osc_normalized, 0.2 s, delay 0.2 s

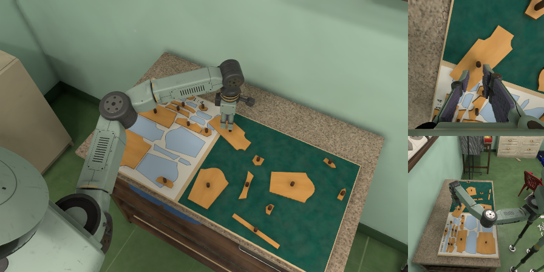R 821 -55 69, 0 1 -100, -90 -45 0, 28. Base. Camera 209 -412 1042, 44 33 -84, 59 -81 -2

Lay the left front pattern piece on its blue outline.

[0.001, -0.003, -0.005, -0.007, -0.002, 0.001, 0.54, 0.000, 0.000, 0.000]
